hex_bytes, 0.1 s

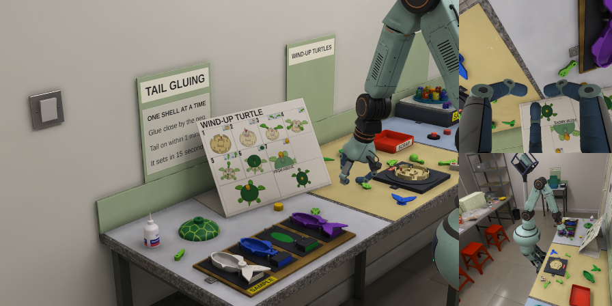R 334 721 1719, -18 96 23, -97 -21 12, 29, tips 0 -23 133, 19 11 133, -19 11 133. Base. Camera 823, -1 34 94, 100 3 0

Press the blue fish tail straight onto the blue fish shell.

7A36E184486784A772CAE800800800800800800800800800800800800
